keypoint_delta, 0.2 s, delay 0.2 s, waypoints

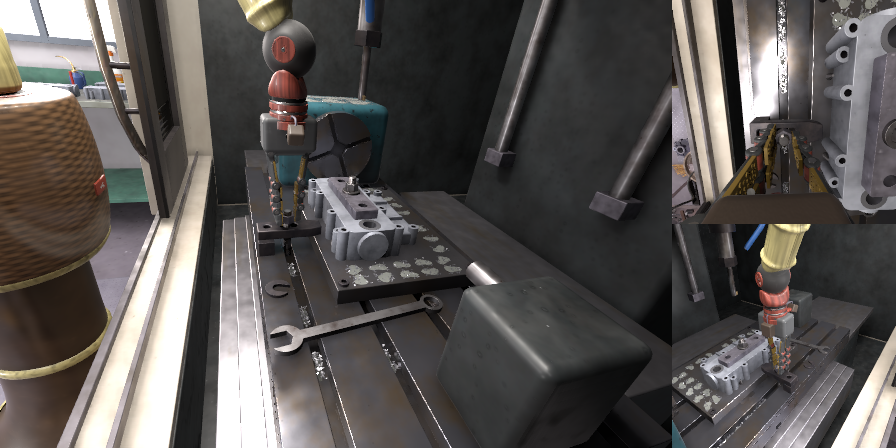R -72 277 567, 0 100 0, 95 0 30, 23. Camera 359, 4 47 88, 100 -8 0

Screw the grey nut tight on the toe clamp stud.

R499499500514501536491500465
